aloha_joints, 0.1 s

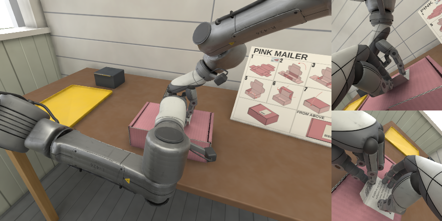R joints 79 49 -98 99 115 -32 -52, 598 -97 101, 4 0 -100, -12 99 0, 36, tips 14 25 134, 26 77 135, 7 76 135, -11 44 72. L joints 35 -1 -81 80 -46 -103 97, 549 -105 110, 65 20 -73, -70 -21 -68, 0, tips 17 -43 133, 19 -55 135, 7 -49 67, -11 -47 60. Torso joints 803. Base. Camera 122 -235 411, 79 31 -52, 38 -92 3
[0.607, -0.026, -1.406, 1.403, -0.799, -1.806, 1.697, 0.00, 0.017, -0.043, 0.133, 0.019, -0.055, 0.135, 0.007, -0.049, 0.067, -0.011, -0.047, 0.060, 1.374, 0.853, -1.702, 1.731, 2.003, -0.562, -0.901, 0.34, 0.014, 0.025, 0.134, 0.026, 0.077, 0.135, 0.007, 0.076, 0.135, -0.011, 0.044, 0.072, 0.803, 0.000, 0.000, 0.000]

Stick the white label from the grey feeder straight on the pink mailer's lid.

[0.605, -0.027, -1.409, 1.397, -0.801, -1.804, 1.702, 0.00, 0.018, -0.053, 0.130, 0.020, -0.045, 0.132, 0.007, -0.048, 0.068, -0.011, -0.046, 0.060, 1.355, 0.843, -1.704, 1.722, 1.994, -0.554, -0.906, 0.34, 0.014, 0.024, 0.134, 0.026, 0.076, 0.135, 0.007, 0.076, 0.135, -0.011, 0.044, 0.072, 0.804, 0.000, 0.000, 0.000]
